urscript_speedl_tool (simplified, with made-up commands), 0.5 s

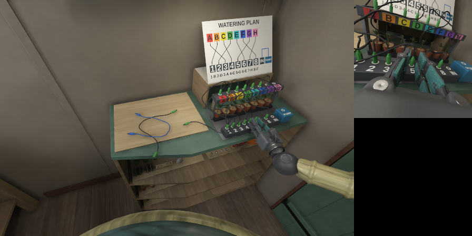R 386 563 539, -12 8 99, 99 7 11, 21. Base. Camera 1520, 0 70 72, 100 0 0

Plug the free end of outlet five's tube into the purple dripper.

speedl(in_tool([0.040, -0.140, -0.059, -0.28, -0.53, 0.40]), a=5)
rq_move(208)
set_base([0.000, 0.000, 0.002])
